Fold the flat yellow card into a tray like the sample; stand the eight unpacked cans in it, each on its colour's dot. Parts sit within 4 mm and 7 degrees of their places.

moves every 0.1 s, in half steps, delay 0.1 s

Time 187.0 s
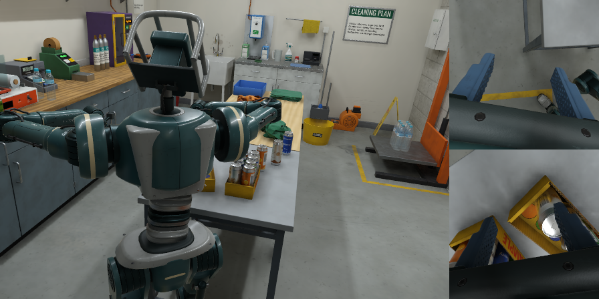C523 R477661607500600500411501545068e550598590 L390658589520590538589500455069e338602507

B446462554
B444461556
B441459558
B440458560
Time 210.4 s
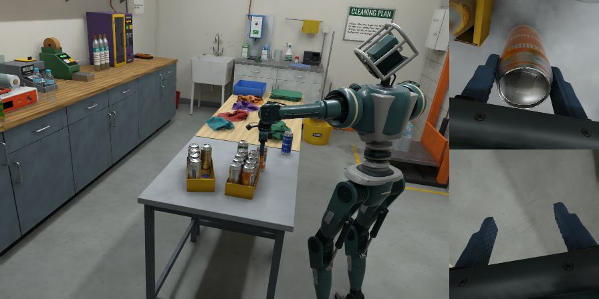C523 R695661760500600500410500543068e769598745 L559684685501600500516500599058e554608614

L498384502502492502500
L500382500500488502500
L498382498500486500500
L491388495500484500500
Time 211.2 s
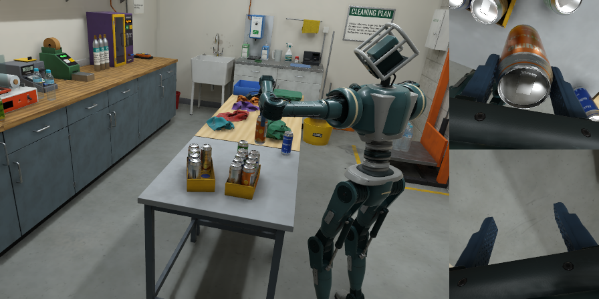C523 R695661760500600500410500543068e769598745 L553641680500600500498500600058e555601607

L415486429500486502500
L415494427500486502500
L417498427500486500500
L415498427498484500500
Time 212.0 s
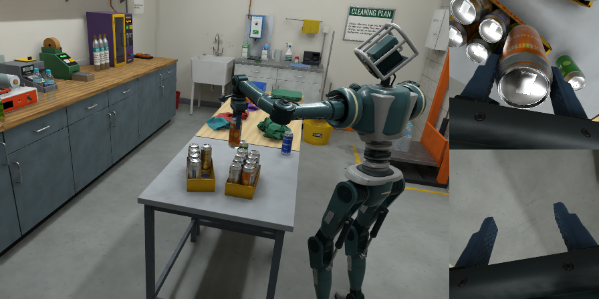C523 R695661760500600500410500543068e769598745 L518638649500600500477500597058e561599590

L415500429498486500500
L415504427498486500500
L415512429500486502500
L422516434500490502500
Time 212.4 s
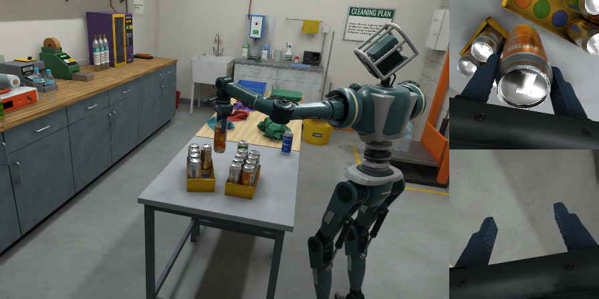C523 R695661760500600500410500543068e769598745 L500639634501600500467500595058e561599592

L451512459498494502500
hold
hold
L502496502
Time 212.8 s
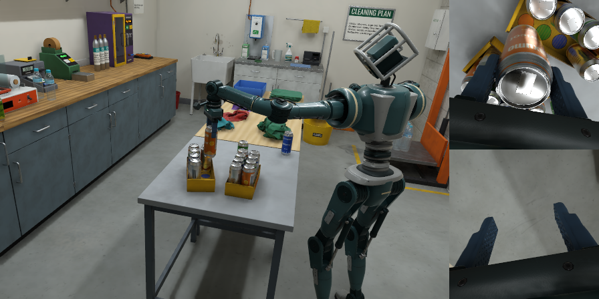C523 R695661760500600500410500543068e769598745 L491642626499600500464500593058e559600595

L500500502
L503508506
L507518511
L505536507
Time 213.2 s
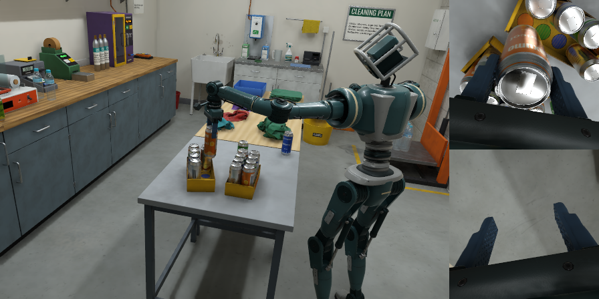C523 R695661760500600500410500543068e769598745 L492643627499600500464500593058e559600595

L500554504
L496570500
L492576501
L492572499
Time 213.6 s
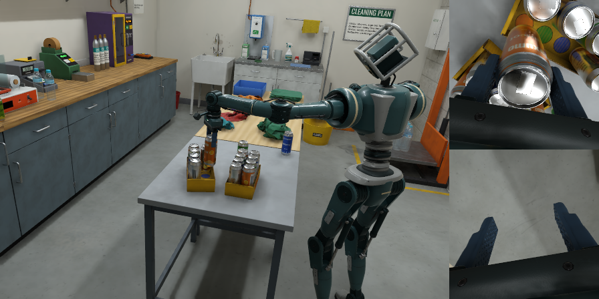C523 R695661760500600500410500543068e769598745 L491656628499600500464500593058e559600594

L496566498
L502562498500500500500
L504560498
L504560500
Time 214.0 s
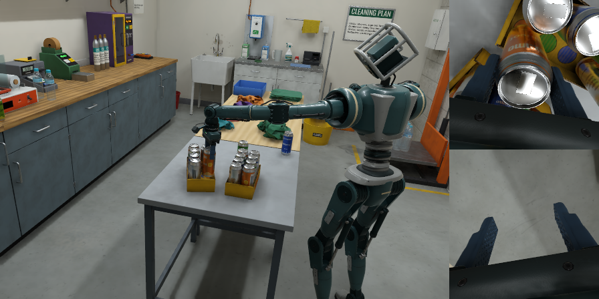C523 R695661760500600500410500543068e769598745 L491671628499600500464500593058e558602597

L502560500
L502546500
L500528500500500500510
L500514500
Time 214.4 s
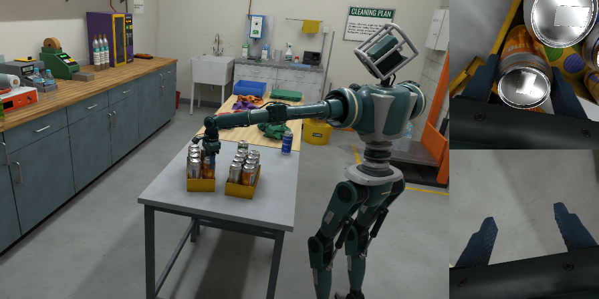C523 R695661760500600500410500543068e769598745 L491682628499600500464500593058e557604599

L502508498
hold
L500502500
hold
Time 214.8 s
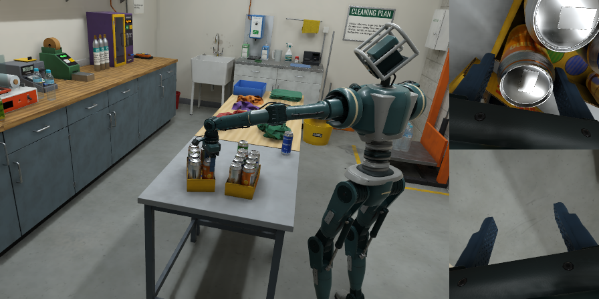C523 R695661760500600500410500543068e769598745 L491684628499600500464500593068e557605600

hold
hold
hold
hold
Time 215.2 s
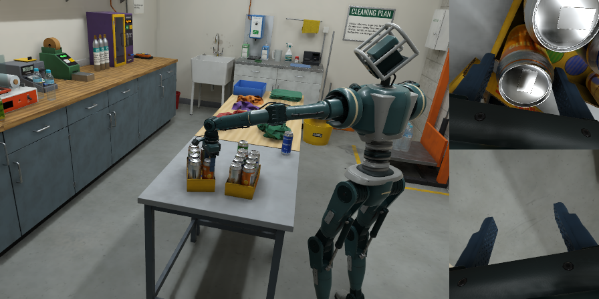C523 R695661760500600500410500543068e769598745 L491684628499600500464500593068e557605600

hold
hold
hold
L500456500
L502412504500500500512
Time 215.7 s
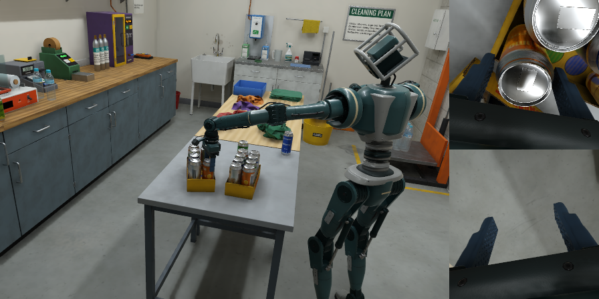C523 R695661760500600500410500543068e769598745 L491684628499600500464500593068e557605600

L514398515
L532414531
L553450554500504500500
L568482571500508500500
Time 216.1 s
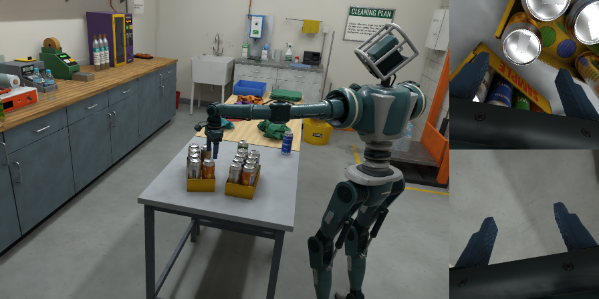C523 R695661760500600500410500543068e769598745 L494665631499600500464500593080e559601594

L578498580500514500500
L578502580498520502500
L578502580498522504500
L580502579500522504500
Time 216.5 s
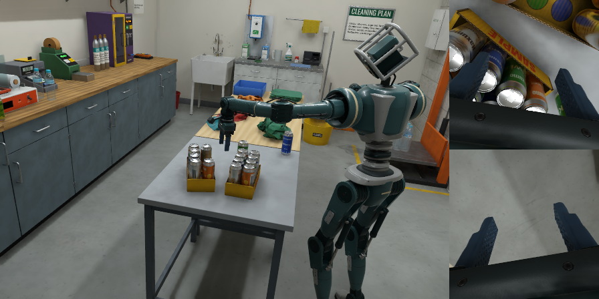C523 R695661760500600500410500543068e769598745 L509663646497600499473500596080e560599592

L580502579500520502500
L578502580500520502500
L576502580500522502500
L578502580500522502500
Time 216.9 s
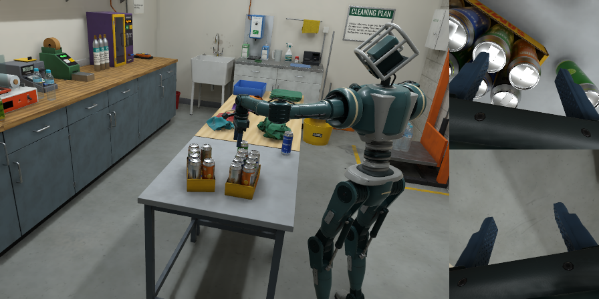C523 R695661760500600500410500543068e769598745 L525663663494600499488500599080e559601596

L578502580500522504500
L578500580500520504500e482514556
L578500580500520502500e483512564
L576500580500522502500e486514570
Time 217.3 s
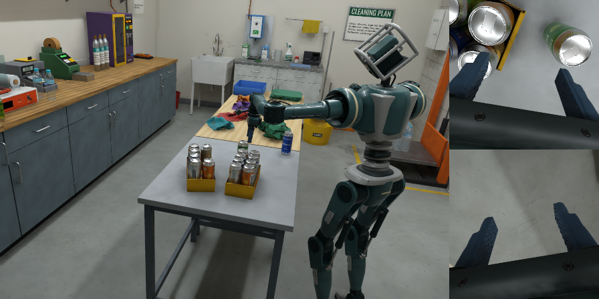C523 R695660760500600500410500543068e769598745 L541664680491600500503500600080e555605606

L577502578500522504500e489516578
L578502580502520504500
L578502580502520504500
L576500580502522504500
